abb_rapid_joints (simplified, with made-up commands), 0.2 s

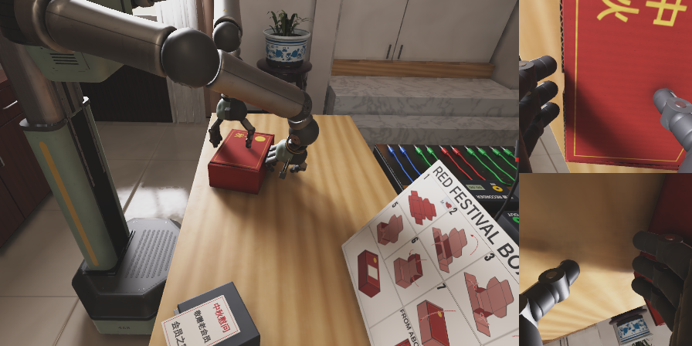R joints 84 23 -118 63 -39 36 -24, 613 -86 35, -12 54 -83, -95 19 26, 46, tips 0 -32 145, 23 31 146, 0 31 147, -23 31 146. L joints 99 0 -115 96 -65 7 -6, 446 -51 102, -1 0 -100, 98 -20 -1, 84, tips 0 52 144, 23 -49 147, 0 -50 147, -23 -50 147. Torso joints 733. Base. Camera 517 -899 586, 2 81 -58, 100 0 3
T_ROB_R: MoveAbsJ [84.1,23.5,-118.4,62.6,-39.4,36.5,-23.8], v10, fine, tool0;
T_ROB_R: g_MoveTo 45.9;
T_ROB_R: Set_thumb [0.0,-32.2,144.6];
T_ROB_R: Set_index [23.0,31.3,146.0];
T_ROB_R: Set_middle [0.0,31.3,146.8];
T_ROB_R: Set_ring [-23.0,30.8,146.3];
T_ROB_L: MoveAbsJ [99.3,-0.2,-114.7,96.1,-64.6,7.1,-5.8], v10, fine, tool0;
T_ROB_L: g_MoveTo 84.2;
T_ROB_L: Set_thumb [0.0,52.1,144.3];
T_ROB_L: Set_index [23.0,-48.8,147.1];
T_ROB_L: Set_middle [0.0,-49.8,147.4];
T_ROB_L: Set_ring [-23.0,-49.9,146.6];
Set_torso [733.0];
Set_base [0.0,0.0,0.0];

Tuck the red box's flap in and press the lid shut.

T_ROB_R: MoveAbsJ [84.1,23.5,-118.4,62.7,-39.4,36.4,-23.7], v10, fine, tool0;
T_ROB_R: g_MoveTo 46.4;
T_ROB_R: Set_thumb [0.0,-32.6,144.6];
T_ROB_R: Set_index [23.0,31.8,146.1];
T_ROB_R: Set_middle [0.0,31.6,146.8];
T_ROB_R: Set_ring [-23.0,30.4,146.3];
T_ROB_L: MoveAbsJ [98.4,-0.5,-114.9,95.3,-64.8,8.7,-6.2], v50, fine, tool0;
T_ROB_L: g_MoveTo 59.0;
T_ROB_L: Set_thumb [0.0,32.1,143.3];
T_ROB_L: Set_index [23.0,-39.8,146.1];
T_ROB_L: Set_middle [0.0,-40.8,146.4];
T_ROB_L: Set_ring [-23.0,-43.0,146.6];
